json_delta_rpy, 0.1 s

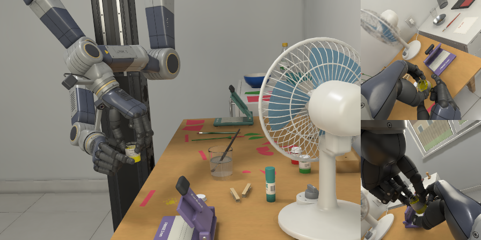R 457 182 145, 23 93 -28, 96 -18 20, 29, tips 15 17 124, 15 77 125, 6 44 79, -10 41 65, -22 39 59. L 450 174 174, 0 1 -100, -28 -96 -1, 24, tips 17 -28 124, 24 -68 125, 7 -68 125, -10 -43 56, -22 -42 51. Camera 1439 460 462, -96 -16 -22, -15 99 -8

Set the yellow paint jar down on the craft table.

{"right": {"position": {"x": -0.9, "y": -0.8, "z": -0.9}}, "left": {"grip": 0.10}}
